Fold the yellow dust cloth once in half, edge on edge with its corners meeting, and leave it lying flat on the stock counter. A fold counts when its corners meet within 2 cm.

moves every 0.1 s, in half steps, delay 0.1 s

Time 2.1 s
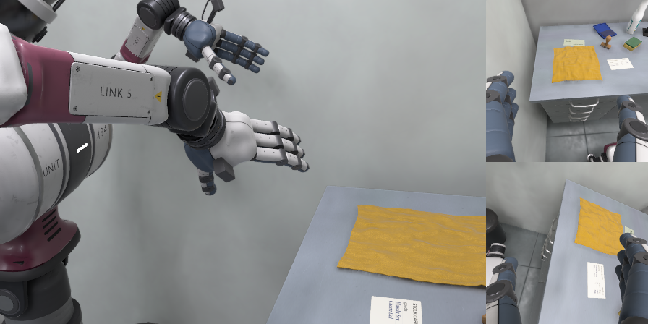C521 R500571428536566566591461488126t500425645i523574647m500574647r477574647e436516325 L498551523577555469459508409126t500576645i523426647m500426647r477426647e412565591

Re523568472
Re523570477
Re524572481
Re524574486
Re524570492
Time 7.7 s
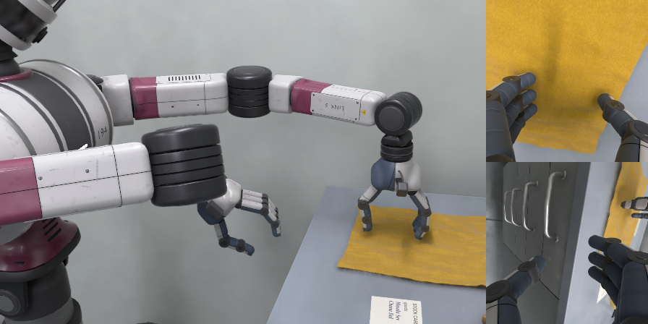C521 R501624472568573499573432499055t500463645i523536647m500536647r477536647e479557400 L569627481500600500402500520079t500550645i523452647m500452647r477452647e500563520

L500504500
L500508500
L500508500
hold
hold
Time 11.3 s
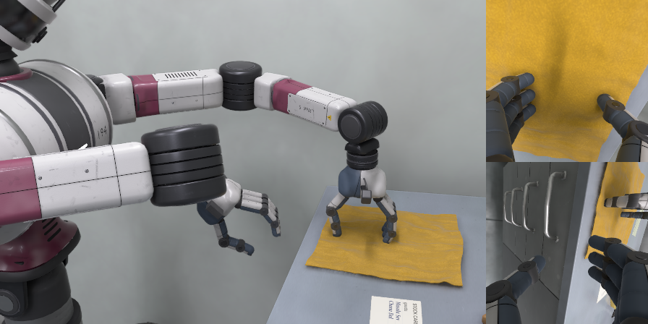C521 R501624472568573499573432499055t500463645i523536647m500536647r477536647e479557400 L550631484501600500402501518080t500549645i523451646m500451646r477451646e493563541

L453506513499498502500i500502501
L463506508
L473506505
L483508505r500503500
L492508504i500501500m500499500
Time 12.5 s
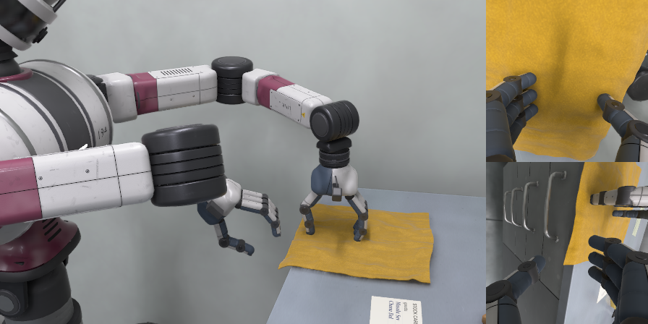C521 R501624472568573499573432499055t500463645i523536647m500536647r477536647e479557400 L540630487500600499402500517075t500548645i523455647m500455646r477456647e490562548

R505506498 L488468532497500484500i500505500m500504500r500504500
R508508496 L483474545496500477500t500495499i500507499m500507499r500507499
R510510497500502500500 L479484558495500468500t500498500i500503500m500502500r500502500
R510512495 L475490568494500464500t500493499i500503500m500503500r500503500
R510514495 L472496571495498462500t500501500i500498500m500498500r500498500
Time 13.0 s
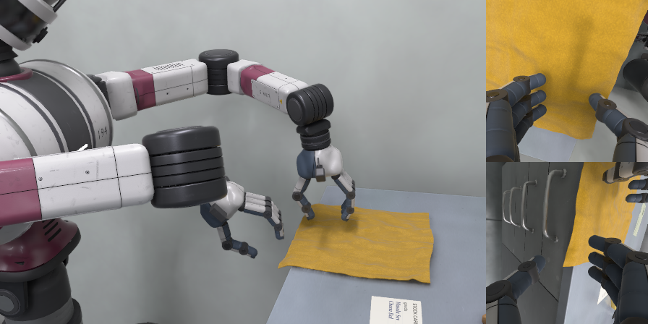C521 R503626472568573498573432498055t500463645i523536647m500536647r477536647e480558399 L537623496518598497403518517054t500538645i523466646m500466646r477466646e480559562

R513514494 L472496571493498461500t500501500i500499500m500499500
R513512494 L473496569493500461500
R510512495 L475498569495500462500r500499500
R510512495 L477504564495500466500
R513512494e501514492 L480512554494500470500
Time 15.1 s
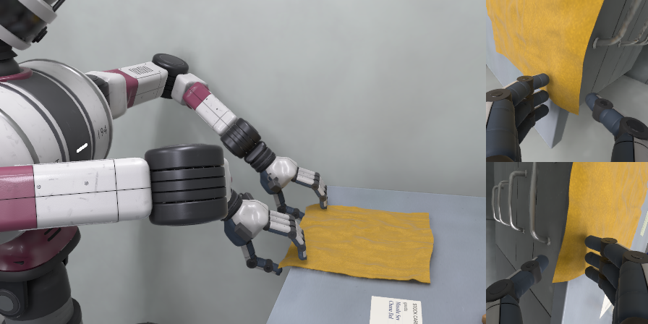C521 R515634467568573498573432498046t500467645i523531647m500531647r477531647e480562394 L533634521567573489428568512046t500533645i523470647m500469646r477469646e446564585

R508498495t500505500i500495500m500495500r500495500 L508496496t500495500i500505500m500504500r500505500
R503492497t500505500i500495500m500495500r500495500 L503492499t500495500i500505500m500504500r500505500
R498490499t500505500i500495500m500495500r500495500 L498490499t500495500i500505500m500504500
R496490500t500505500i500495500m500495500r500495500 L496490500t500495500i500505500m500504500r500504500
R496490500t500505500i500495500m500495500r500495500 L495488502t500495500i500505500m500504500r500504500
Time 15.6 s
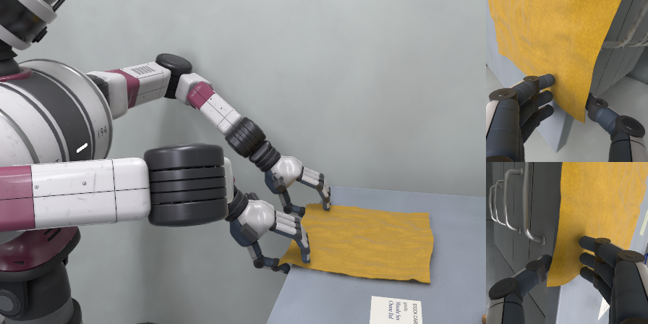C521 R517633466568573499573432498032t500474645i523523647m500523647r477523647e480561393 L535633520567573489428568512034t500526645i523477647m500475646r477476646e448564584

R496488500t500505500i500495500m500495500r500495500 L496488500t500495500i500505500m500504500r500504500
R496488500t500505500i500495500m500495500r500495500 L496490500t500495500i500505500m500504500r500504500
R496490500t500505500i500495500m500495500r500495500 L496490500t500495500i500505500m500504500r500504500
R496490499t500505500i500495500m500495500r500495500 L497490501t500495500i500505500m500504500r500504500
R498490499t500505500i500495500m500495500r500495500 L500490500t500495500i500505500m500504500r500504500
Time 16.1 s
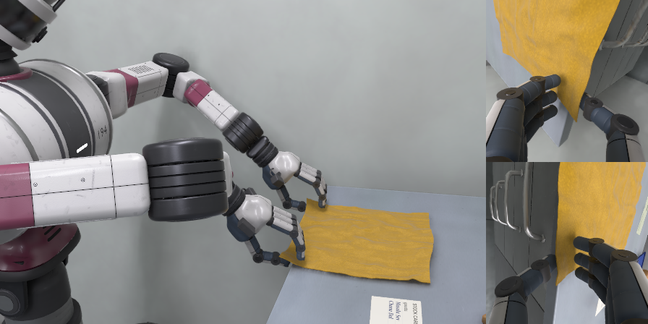C521 R515631466568573499573432498018t500480645i523516647m500516647r477516647e480559393 L534630520567573489428568512021t500520645i523484647m500480646r477481646e446564585

R501494498t500505500i500495500m500495500r500495500 Lt500495500i500505500m500504500r500504500
Rt500505500i500495500m500495500r500495500 Lt500495500i500505500m500504500r500504500
R498502499t500505500i500495500m500495500r500495500 L498500499t500495500i500506500m500504500r500504500
R496502500t500505500i500495500m500495500r500495500e500508500 Lt500495500i500506500m500504500r500504500
R496500500t500505500i500495500m500495500r500495500 L497500501t500495500i500506500m500504500r500505500
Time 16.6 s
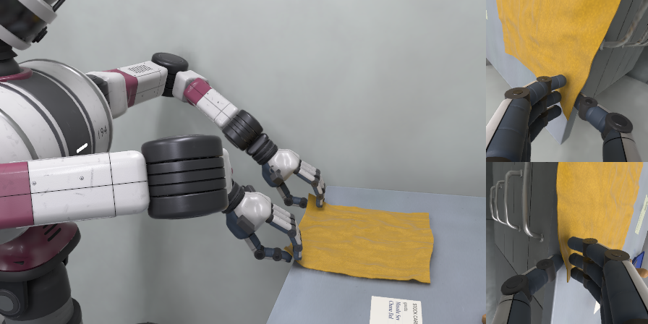C521 R515629466568573499573432497005t500487645i523509647m500509647r477509647e480558392 L533629520567573489428568512009t500513645i523491647m500486646r477487646e446563585

R498498499t500505500i500494500m500494500r500494500 L497498501t500495500i500506500m500504500r500505500
Rt500505500i500494500m500494500r500494500 Lt500495500i500506499m500504500r500505500
Rt500506500i500495500m500493499r500495500 Lt500495500m500504500r500505500
Rt500504498i500499499m500496498r500498499 Lt500495500m500505500r500505500
Rt500509497i500497499m500493497r500497499 Lt500494499i500501500r500505500
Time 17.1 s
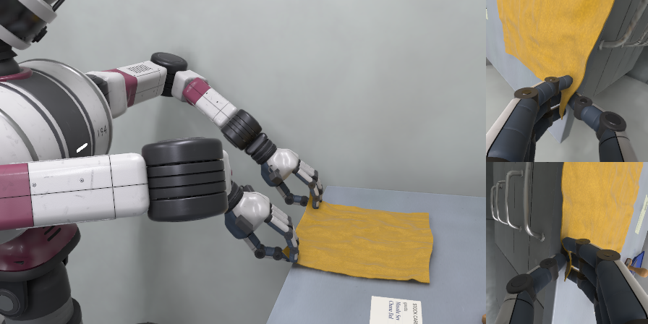C521 R515629466568573499573432497000t500489647i523502647m500507649r477502647e480559392 L533629520567573489428568512000t500508646i523499647m500490647r477493647e445563585

Rt500510495i500496498m500491496r500496498 Lm500507499r500505500
Rt500510496m500491497r500497499 Lt500495498i500501500m500504499r500501500
Lt500491496i500503499m500506498r500502499
hold
Lm500507497
Lt500491496
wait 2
R500486500 L500488500499498497500
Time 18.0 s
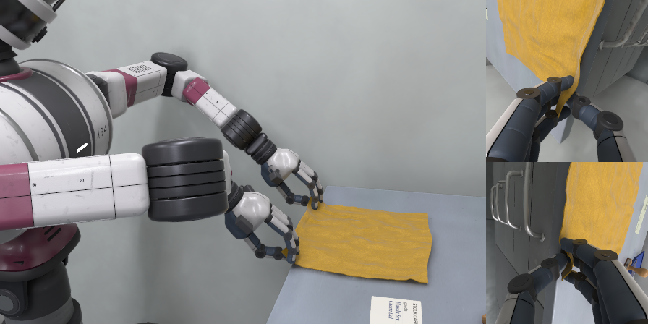C521 R515629466568573499573432497000t500491646i523499646m500508649r477498645e480559392 L533629520567573489428568512000t500506646i523501646m500489648r477499646e445563585

R500470500499498497500 L500472500
R498448499500494494500 L498448499500496496500
R497430501501492492500e498458482 L496430499501494496500
R496412501499490491500e496448477 L496412499499494496500
R496402500500488489500e493444478 L496400500500494496500
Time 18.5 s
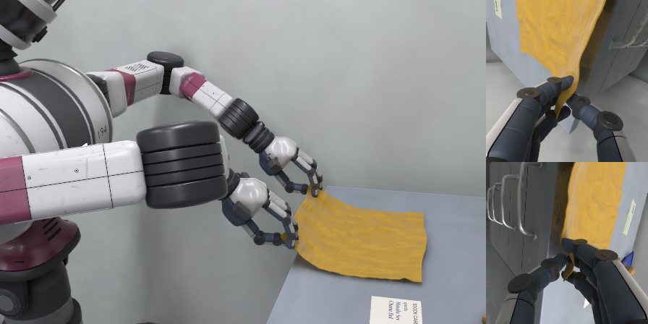C521 R514619466571571501571429500000t500491646i523499646m500508649r477498645e480552390 L533619520569571490429570510000t500506646i523501646m500489648r477499646e443562586

R495396502500488489500e490442479 L494396500500492494500
R495398502500490489500e489440479 L492398499500492494500
R490400503500490489500e485442482 L490402503500492496500e498488499
R483404505499490491500i500499500e485448482 L483404505500494496500
R478408507501490492500 L478408507500494496500
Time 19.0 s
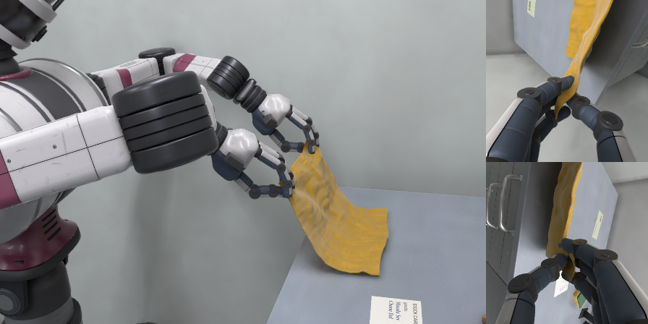C521 R513593466577564509563423507000t500491646i523499646m500508649r477498645e477537384 L531593520573568495432573505000t500506646i523502646m500489648r477499646e441559587

R476410508501492492500 L476412508500494496500
R476418508500494494500 L474420507
R478428509502494494500e485466494 L478430507501496498500
R485448505501496496500 L485448505
R490468503501498498500 L490468503501498498500
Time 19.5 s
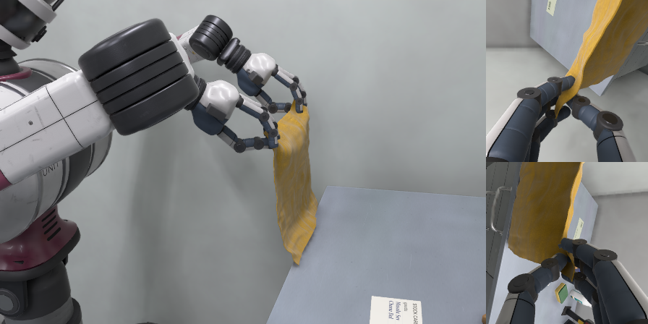C521 R507570469580559515558419511000t500491646i523499646m500508649r477498645e473525382 L524571522575566497434575502000t500506646i523502646m500489648r477499646e439556587

R496484500 L495484502
R497494501
hold
hold
hold
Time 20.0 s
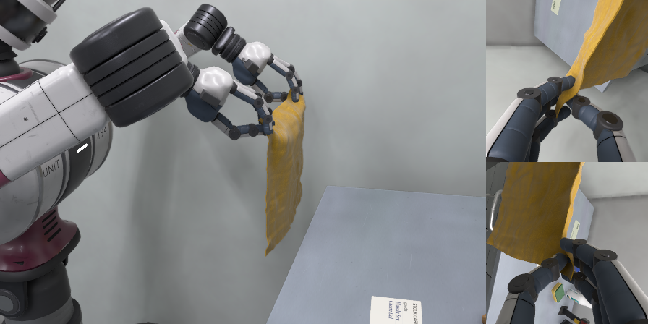C521 R505566469580558516557419511000t500491646i523499646m500508649r477498645e472523382 L523566523576565498435576502000t500506646i523502646m500489648r477499646e439555587

hold
hold
hold
hold
hold
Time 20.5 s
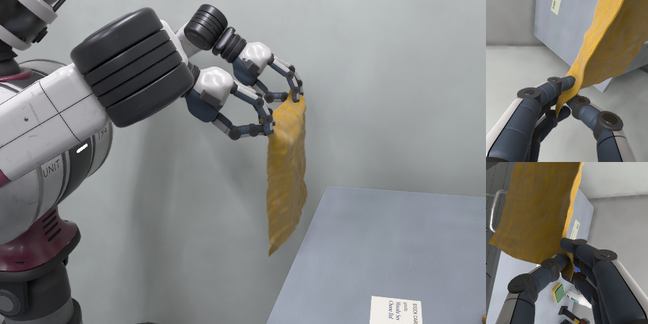C521 R505566469580558516557418511000t500491646i523499646m500508649r477498645e472523382 L523566523576565498435576502000t500506646i523502646m500489648r477499646e439555587

hold
hold
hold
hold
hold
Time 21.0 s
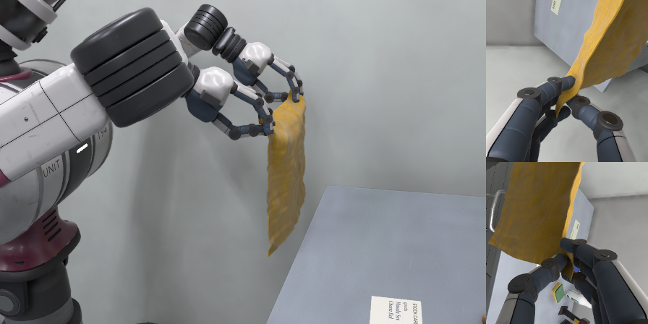C521 R505566469580558516557418511000t500491646i523499646m500508649r477498645e472523382 L523566523576565498435576502000t500506646i523502646m500489648r477499646e439555587

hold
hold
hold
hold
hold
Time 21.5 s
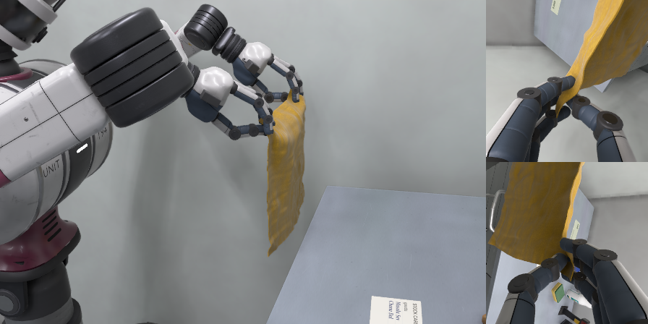C521 R505566469580558516557418511000t500491646i523499646m500508649r477498645e472523382 L523566523576565498435576502000t500506646i523502646m500489648r477499646e439555587

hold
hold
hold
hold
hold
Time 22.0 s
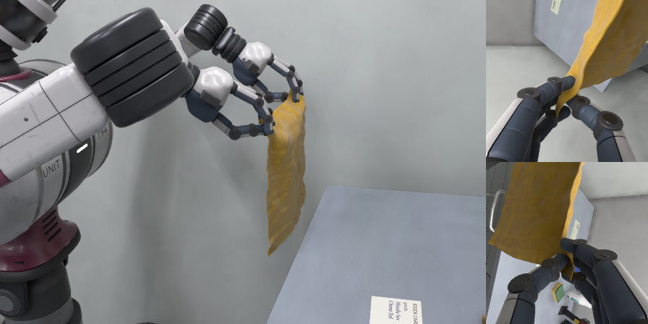C521 R505566469580558516557418511000t500491646i523499646m500508649r477498645e472523382 L523566523576565498435576502000t500506646i523502646m500489648r477499646e439555587

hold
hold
R500506500 L500506500
R500514500501498498500 L500514500
R500528500 L502526501
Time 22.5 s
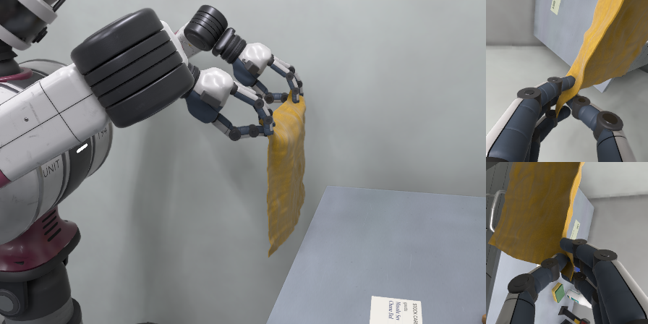C521 R505567469580558516557418511000t500491646i523499646m500508649r477498645e472523382 L523567523576565498435576502000t500506646i523502646m500489648r477499646e439556587

R503538499 L503536499
R510542497e510522502 L510544497
R517542494498500499500e512528496 L519542494498502499500
R535534487500502500500 L536534490499502497500
R549526482500504500500 L550524484500502496500
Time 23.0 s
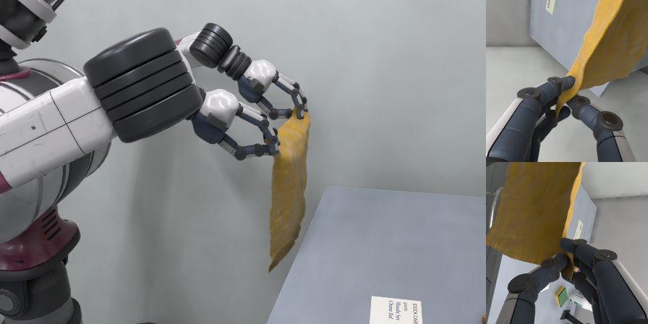C521 R508576468581557516556418512000t500491646i523499646m500508649r477498645e474527382 L526577522576565497435576502000t500506646i523502646m500489648r477499646e438557588

R566512477500504500500 L566512477500504494500
R573504476500506500500e504512478 L573506476500504494500e553494479
R580500474500506500500e503516480 L578500473500504494500e558498475
R580500474500506500500e504516484 L578502473499504491500
R577506475500504500500e505518487 L575508474499504491500
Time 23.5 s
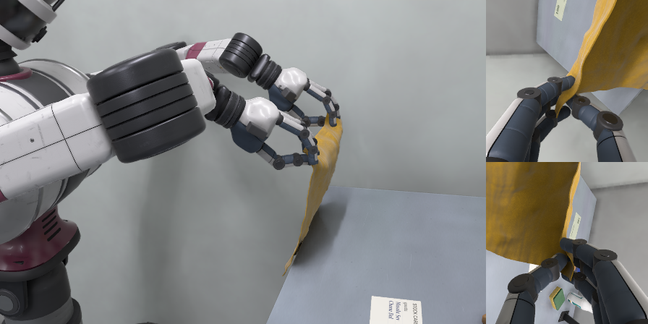C521 R529579461581557511557418508000t500491646i523499646m500508649r477498645e475533376 L546579515580560495440580504000t500506646i523502646m500489648r477499646e453556582

R570516477501504498500e506520489 L570516477500502494500
R566528477e505526491 L566526477499502496500
R559542479500502500500e508530496 L561542480
R556552480e510538497 L556554482
R550556484 L550556484
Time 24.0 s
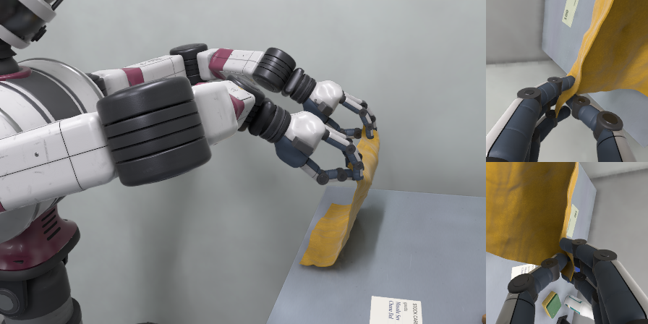C521 R544586456581557509557418507000t500491646i523498646m500508649r477498645e477538375 L562586510581558494442581504000t500506646i523502646m500489648r477499646e463556576

R544560484500500500500 L544560484
R539560487 L539560487500500500500
R527562491500502504500 L527560491500502504500
R511560498499504508500e506536513 L511558498501504509500e512520491
R492558504500506513500e506532517 L492556504500504511500
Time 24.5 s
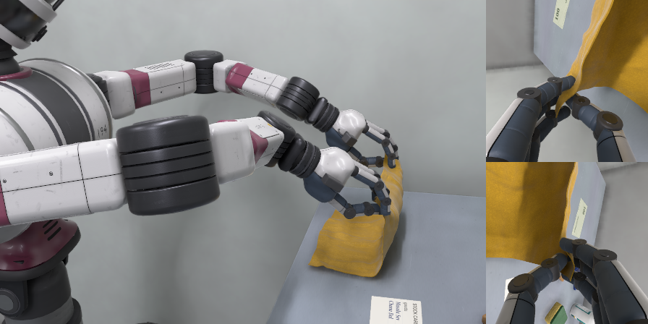C521 R554603453580560508560420506000t500491646i523498646m500508649r477498645e479549376 L572603507579561493440580505000t500506646i523502646m500489648r477499646e472561569

R478554509499508515500e505524521 L478556509501504513500
R466550511499508515500e504522518 L466550511501504515500
R458550515499508515500 L461548513501506515500
R460542515499506515500 L461542513501504513500
R465534513500506513500 L467534514502504511500
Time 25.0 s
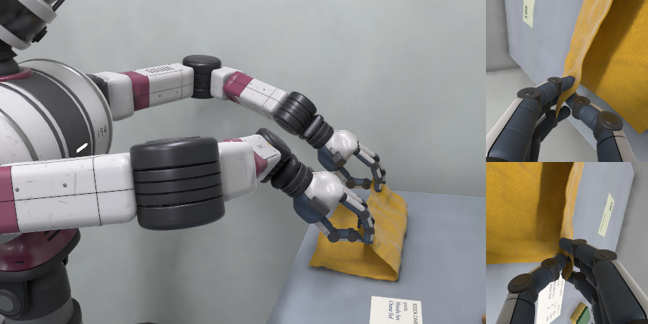C521 R547616455573569503569427503000t500491646i523498646m500508649r477498645e480554380 L565616509572569490431572509000t500506646i523502646m500489648r477499646e469563571

R473526509499504508500 L476524508501502509500
R483516505500502506500 L483516505500502506500
R493508502
L497502501
R500500500
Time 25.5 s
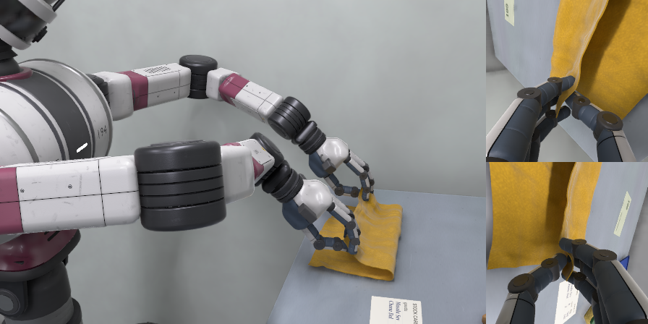C521 R542621457568573501573432501000t500491646i523498646m500508649r477498645e480556383 L560621511568573490428568510000t500506646i523502646m500489648r477499646e467564574

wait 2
R495504502500502500500 L497504503502500501500
R485508507499502502500 L489508507501500503500
R474516514499504504500 L481516510502502505500
R464520517500504506500 L474520514502502507500
R461524520500504506500e500518513 L471524515502502507500
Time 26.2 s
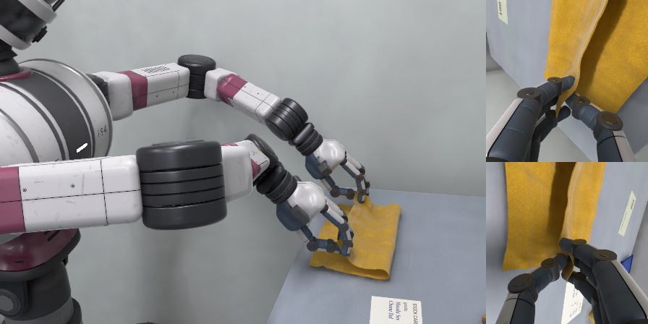C521 R538623459567574499574433500000t500491646i523498646m500508649r477498645e480557384 L557623512566575490426566512000t500506646i523502646m500489648r477499646e465564574

R462522518500504506500 L471522515502502507500
R469518514500504506500 L476518513
R479512510 L484512509500500504500
R490506505
hold
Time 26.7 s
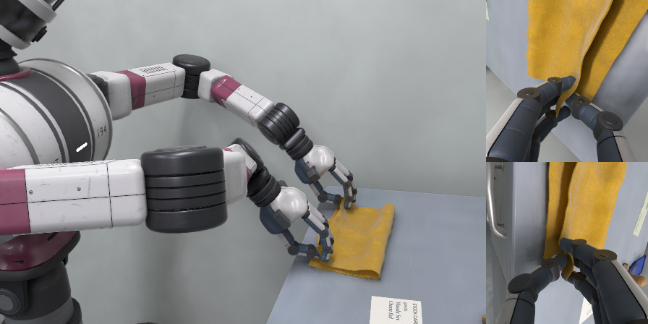C521 R530627462564577498577436498000t500491646i523498646m500508649r477498645e481560388 L551627515562578490423563513000t500506646i523502646m500489648r477499646e461564577

L500500500
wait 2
Rt500506497i500502500m500492497r500502501 Lt500494497i500499500m500506498r500499500
R503500499t500497498i500511501m500502498r500511501 L503498499t500504499i500489501m500499499r500490501
R504498500501500503500t500488499i500519501m500512498r500520501 L504496500t500515499i500481501m500491499r500483501
R504494500t500485499i500522501r500517500 L504494500498502499500t500518499i500478501m500489499r500485500
R499492502t500486500m500514499r500515500 L499494502t500516499i500483500m500489499r500485500
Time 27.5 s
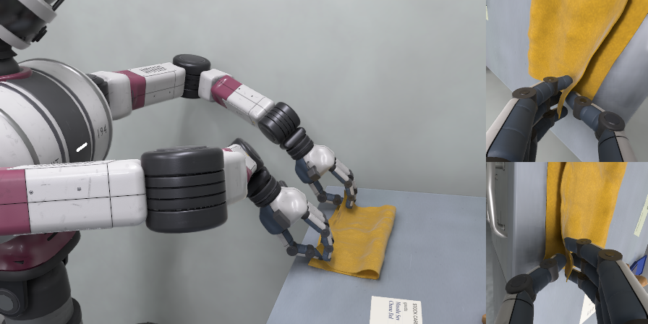C521 R530627462563578498578437498003t500489645i523506646m500510647r477506646e480560388 L551627515562578490423563513003t500509645i523494646m500487647r477492646e462564577

R490492503m500508500r500510501 L490492505m500494500
R475490506t500496500 L476490506501500498500t500505500
R463486508r500504500 L464486510m500499500
R453472511e499486502 L455472513
R449456511e499480502 L450456516
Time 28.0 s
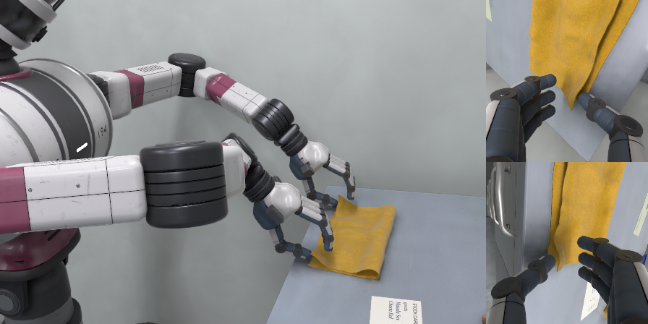C521 R526625463563578498578437498029t500476645i523522647m500523647r477522647e480558388 L547625517563577489424563513029t500524645i523478646m500477647r477478646e457563580

R448440509e498466499 L446440512
R448430509e497458503 L448432513
R459440506e497464503 L458442510
R473460505e497474503 L472458507
R489480502e499490504 L489480502
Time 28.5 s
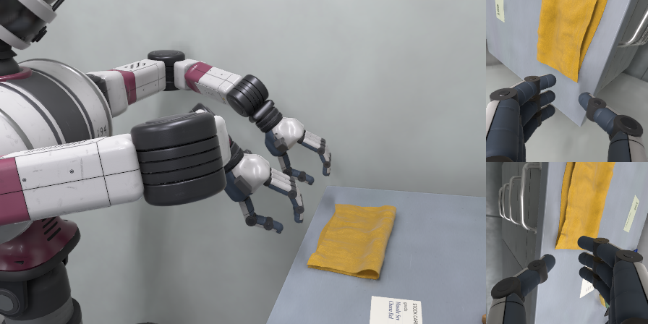C521 R513610466563578499578437498029t500476645i523522647m500523647r477523646e480550388 L534610520563577489424564513029t500524645i523477646m500477647r477477646e445560585

L497494501
hold
R500500500
hold
hold
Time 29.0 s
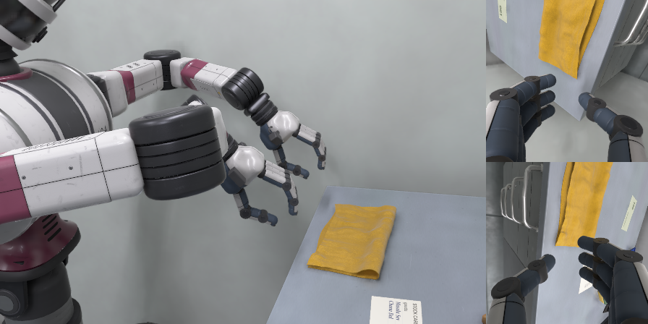C521 R511607466563578498578437498029t500476645i523522647m500523647r477523646e480548389 L532608520562577489424563513029t500524645i523477646m500477647r477477646e443560586

L500500500
hold
hold
hold
hold
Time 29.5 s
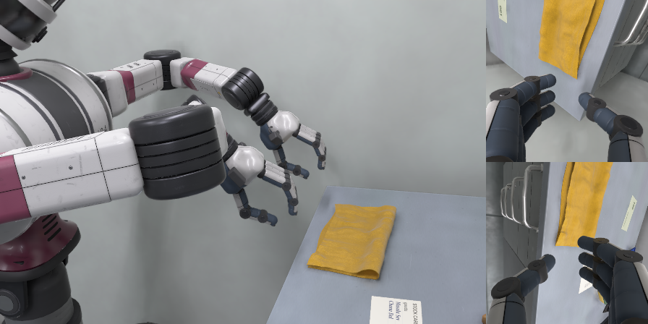C521 R511607466563578498578437498029t500476645i523522647m500523647r477523646e480548389 L532608520562577489424563513029t500524645i523477646m500477647r477477646e443560586

done
